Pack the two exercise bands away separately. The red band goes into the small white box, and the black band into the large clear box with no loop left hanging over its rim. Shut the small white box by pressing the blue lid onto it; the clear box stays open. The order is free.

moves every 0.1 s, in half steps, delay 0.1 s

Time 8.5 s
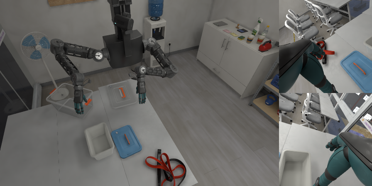C545 R387736455508600496497496400096t515488623i521606624m504606625r487607622e328663550 L488746487485599498475498597096t515512623i521394624m504394625r487393622e562733556

hold
B500500497
B500500490
B500500481
B500500471
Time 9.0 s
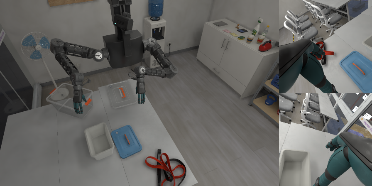C545 R385736456508600496495496400096t515488623i521606624m504606625r487607622e328663551 L486746486485599499476498597096t515512623i521394624m504394625r487393622e562733554

B500500461
B500500451
B500500444
B500500437
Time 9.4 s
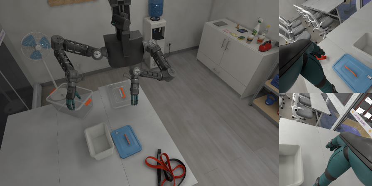C545 R368736466507600495483496402096t515488623i521606624m504606625r487607622e323663565 L472746483484599501489498599096t515512623i521394624m504394625r487393622e556733543

B500500431
B500500426
B500500422
B500500419
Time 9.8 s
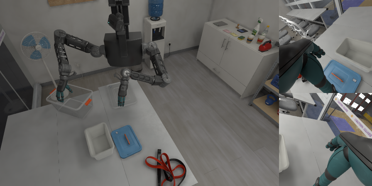C545 R342736487506600493463496407096t515488623i521606624m504606625r487607622e320663592 L448746482485599504510497600096t515512623i521394624m504394625r487393622e543733524

B500500418
B500500418
B500500419
B500500421
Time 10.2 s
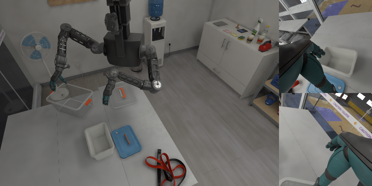C545 R319736518504600492441496419096t515488623i521606624m504606625r487607622e322663625 L421746488486599507533497594096t515512623i521394624m504394625r487393622e523733505

B500500425
B500500429
B500500435
B500500442
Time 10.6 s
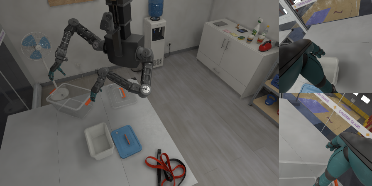C545 R305736550502600491425496434096t515488623i521606624m504606625r487607622e332663654 L397746498488599510553497585096t515512623i521394624m504394625r487393622e500733492

B500500450
B500500459
B500500468
B500500478
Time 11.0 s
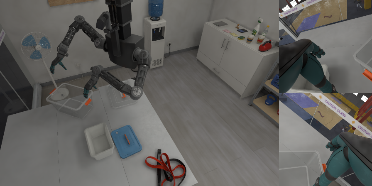C545 R300736571501600491417496445096t515488623i521606624m504606625r487607622e342663673 L384746507490599512564497576096t515512623i521394624m504394625r487393622e484733486

B500500487
hold
hold
hold
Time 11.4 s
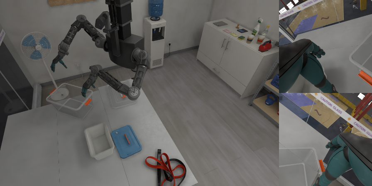C545 R299736576501600491415496448096t515488623i521606624m504606625r487607622e346663678 L381746509490599512567498574096t515512623i521394624m504394625r487393622e479733485

hold
hold
R485476484494500513500 L522502463496498506500t500497501i500502501m500501500r500503500
R471454471488502529500 L543504425491496510500t500489503i500506502m500504501r500506500
R467444461484502535500 L554504405490494513500t500495501i500504501m500505500r500505500
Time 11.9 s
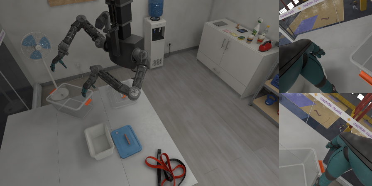C545 R297734575497599490415492448096t515488623i521606624m504606625r487607622e345663677 L382746507488599511567499575096t515512623i521395624m504394625r488394622e482733484

R465444462484502536500 L551504408490494513500t500495500i500505500r500505500
R464444465486502536500 L550504411490494513500m500504499r500505500e596492492
R464446465486502536500 L550504411488494513500t500497500i500505499m500505500r500505500e595486496
R464448463486504536500 L552504410488494513500t500496500i500502498m500505500r500505500
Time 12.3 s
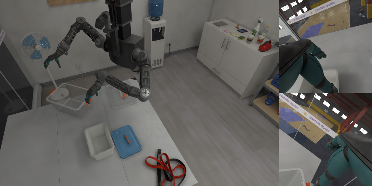C545 R289722567472594479420465451096t515488623i521606624m504606625r487607622e342668677 L393747487479598503563511577086t515504625i521405627m504399625r488401622e502733482

R464446463484504536500 L550506411490494513500t500495500i500504498m500505500r500505500
R464448463484502535500 L550506409490494513500i500500499m500505500r500505500
R467452466487502531500 L551504408488494513500t500496500i500504500m500505500r500505500
R478470478491502521500 L552504410488494513500t500496500i500505500m500505500r500505500
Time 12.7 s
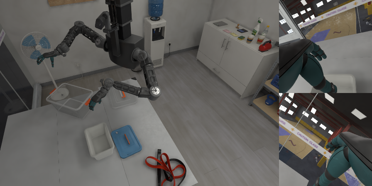C545 R280710559449580470431441458096t515488623i521606624m504606625r487607622e336677674 L403747467470595494558523578076t515499625i521408625m504406625r488407622e521730483

L550506411490494513500t500495500m500505500r500505500
L550506411491494514500t500496500i500504500m500505500r500505500e558474516
L551506408489494515500t500496500i500505500m500505500r500505500e552474516
L551506408488494513500t500496500m500505500r500505500e545478516
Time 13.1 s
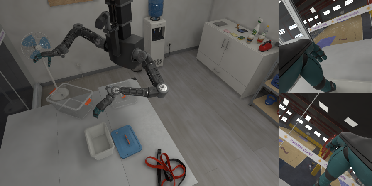C545 R277706556441574467437433462096t515488623i521606624m504606625r487607622e334681672 L414748448461591485552535578066t515494624i521413625m504412625r488414622e535726487

L546504417490494513500t500496500i500505500m500505500r500504500
R500500500 L529502448t500496500m500505500
L512502482i500502500m500501500
Lt500488499i500507499m500503499
